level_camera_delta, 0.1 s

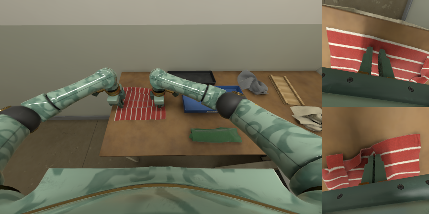R -7 532 343, 1 100 -1, 1 -1 -100, 1. L -232 528 346, -1 100 0, 0 0 100, 13. Base. Head 0 58. Camera 545, 0 85 53, 100 0 0

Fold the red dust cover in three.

R501505499499500500499 L501500501500500500535 B500500500 E500500
